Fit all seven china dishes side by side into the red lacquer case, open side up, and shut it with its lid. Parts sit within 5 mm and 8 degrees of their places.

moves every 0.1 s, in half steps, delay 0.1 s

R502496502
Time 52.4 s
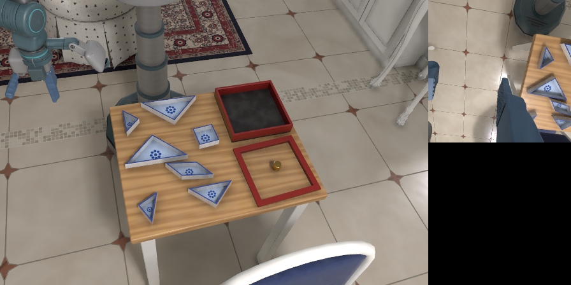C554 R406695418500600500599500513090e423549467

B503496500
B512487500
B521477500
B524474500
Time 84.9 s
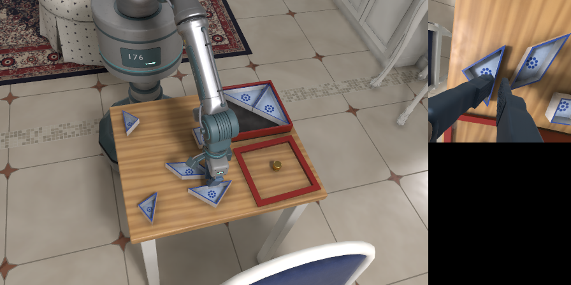C554 R517742387500600500474500597012e484626461

hold
hold
R499498502500500500500
R499498502
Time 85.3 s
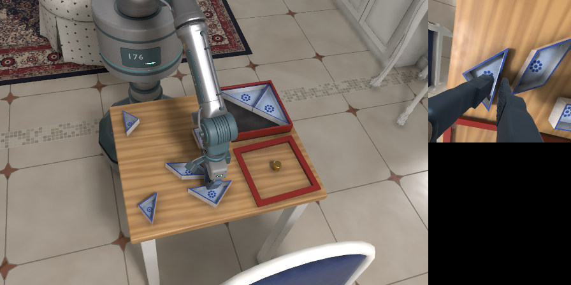C554 R517743386500600500474500597012e484627461

hold
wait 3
R499496504
hold
hold
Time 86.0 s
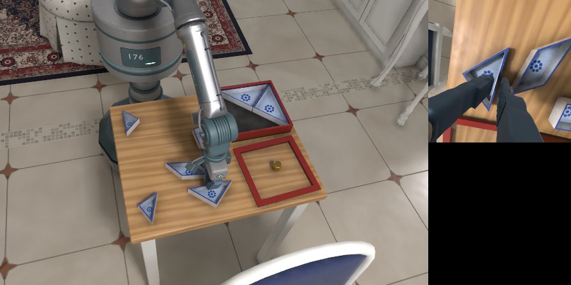C554 R517743387500600500474500597012e484627461

hold
R499502502
R500506500
R500516500
R499524502
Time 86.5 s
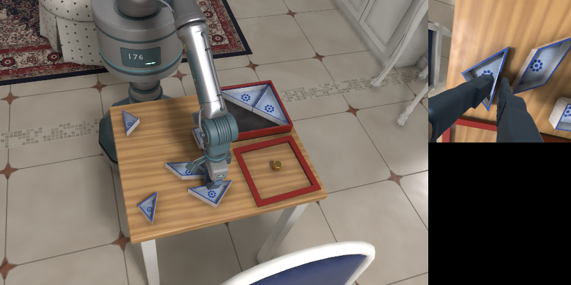C554 R517744386500600500474500597012e484629460

R499530502
R499526502
R498518501
R497512503
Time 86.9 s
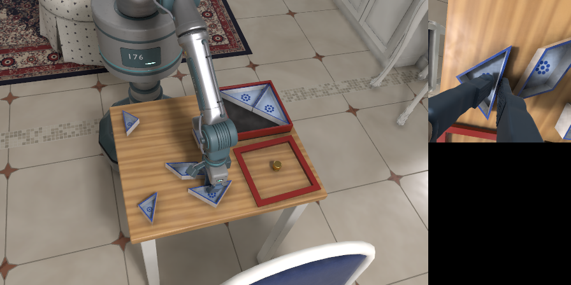C554 R517750386500600500474500597012e485632459

hold
hold
hold
R498496501500500500488
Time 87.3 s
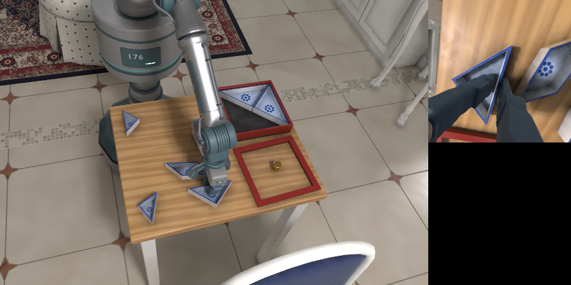C554 R517751387500600500474500597012e485633459

hold
hold
hold
hold
hold
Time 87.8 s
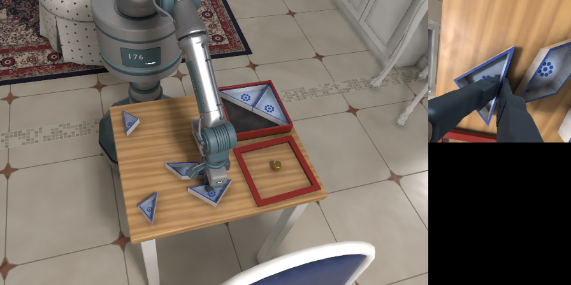C554 R517752387500600500474500597002e485633459

hold
hold
R499488502
R499474502
R500448506
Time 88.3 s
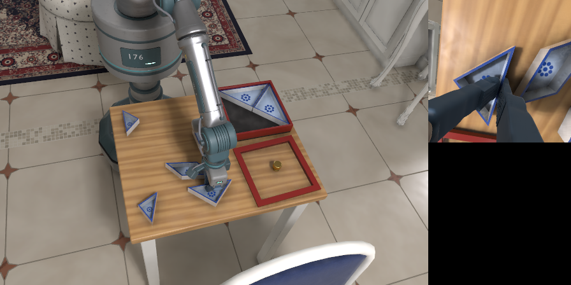C554 R517751386500600500474500597002e485632459

R502430515500504500500
R515430537500512500500
R527448565502522501500
R541470596502532500500
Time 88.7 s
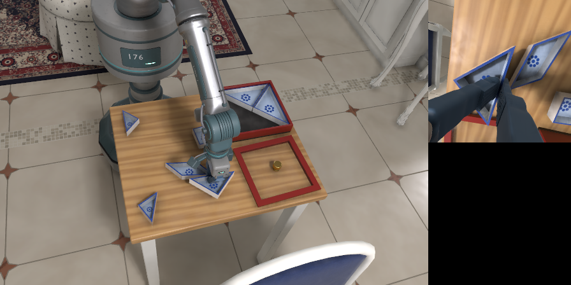C554 R519739391500600500479500598002e485620465

R550486615502540498500
R555496626502544498500
R556498627502544498500
R556496626502544500500
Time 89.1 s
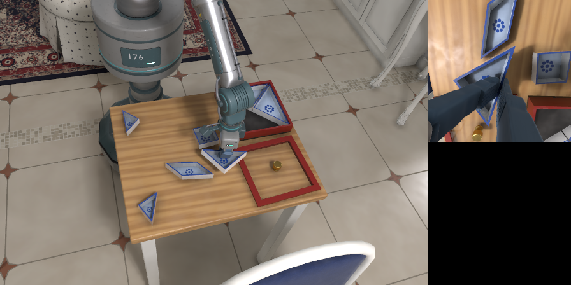C554 R530737414500600500507500600002e492608476

R556496627502544500500
R554498622502542498500
R550504615503540497500
R538510590504532499500
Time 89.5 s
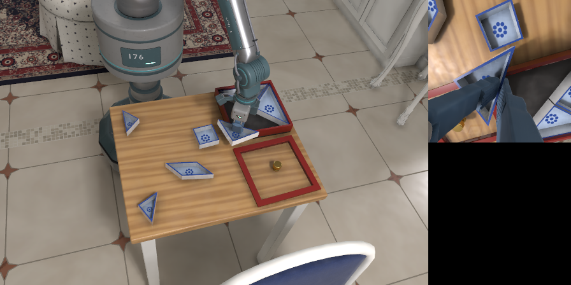C554 R541737438500600500537500593002e499601488

R525514563502522499500
R511510530
hold
R498496501
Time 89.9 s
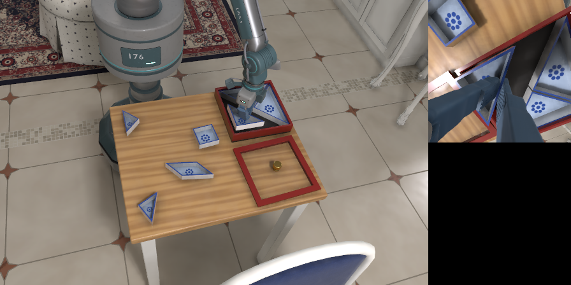C554 R546740449501600501549499587002e502601491

hold
hold
R499498503500500500500
R501500502
R500504500
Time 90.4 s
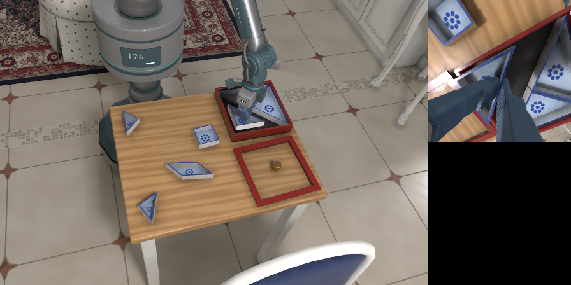C554 R546740449501600501549498587002e502601491

R498508501
R498508501
R498508501
R498508501
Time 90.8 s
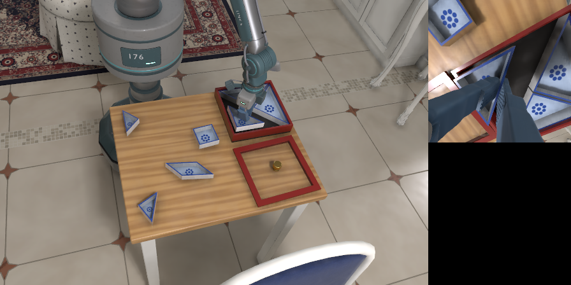C554 R546742449501600501549498587002e503603490

R498510501
R498510501
R498508501
R497508502
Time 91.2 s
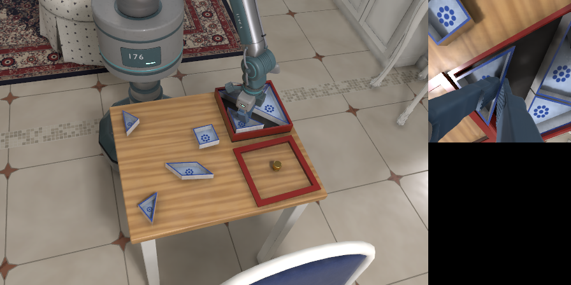C554 R546744449501600501549498587002e504604489

R498508501
R499510503
R499508503
R498508501
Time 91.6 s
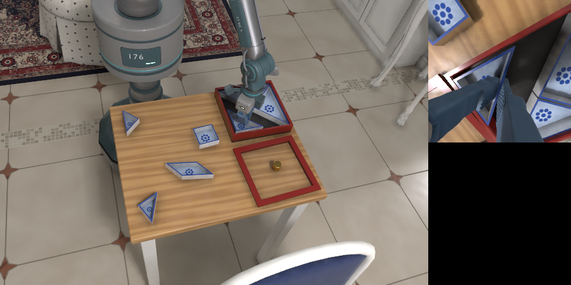C554 R546747449501600501549498587002e505606489

R497508502
R498510501
R497510502
R498506501
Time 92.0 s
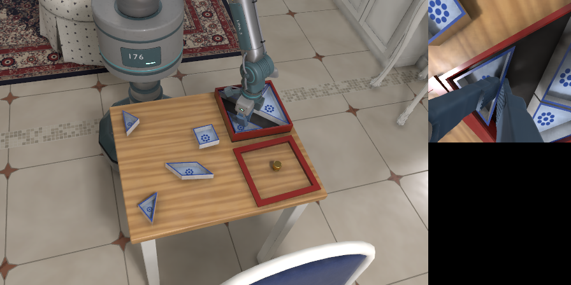C554 R546749449501600501549498587002e505608488

R498496501
hold
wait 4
R497496499
R495496496
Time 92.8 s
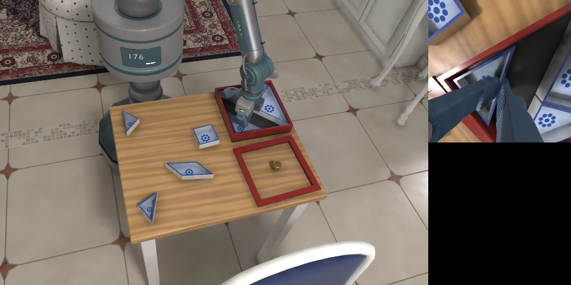C554 R546749449501600501549498587002e505607488

R495496496
R495498496500500500510
R497498499500500500506
hold
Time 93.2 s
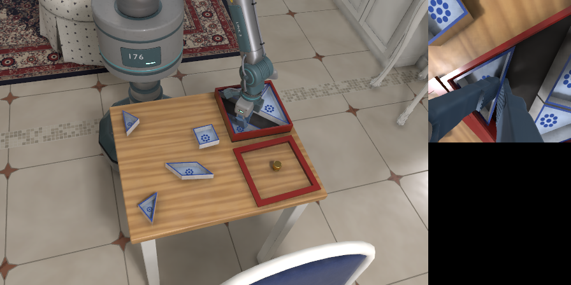C554 R545750448501600502548498587014e505608487

hold
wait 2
R499494503
R500492504
R498486505
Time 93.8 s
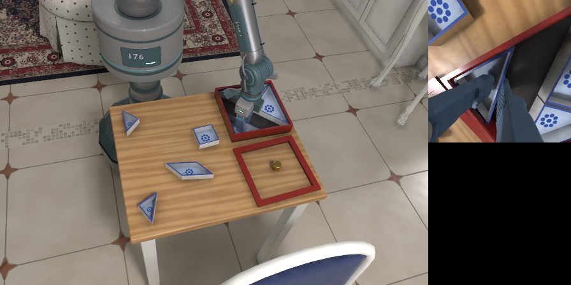C554 R546749448501600501549498587012e505607488

R497476502
R495454498
R489438492500498500500
R469444476500490500500
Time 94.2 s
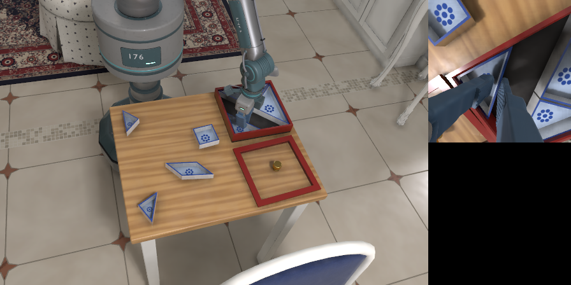C554 R545743448501600501548498587012e502602490

R444466456500480500500
R416488431500472500500
R401494416498466501500
R391496408498462501500
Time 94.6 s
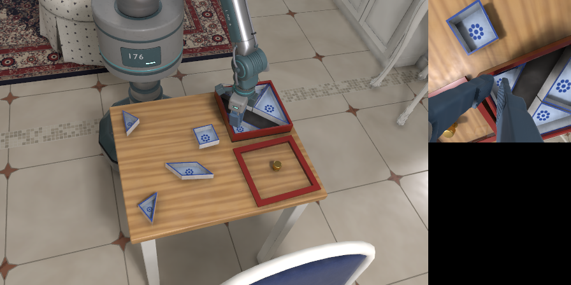C554 R533738437501600502535498594012e493600484

R389496409498462501500
R387498407499462502500
R389500409496462503500
R399508416496466502500
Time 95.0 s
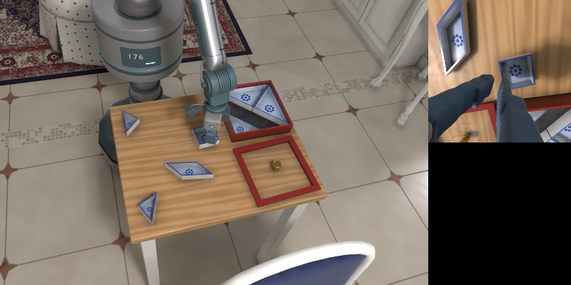C554 R511737419501600501509499600012e480602475

R414516426496472502500
R440526452498480502500
R467526474498488502500
R489518493
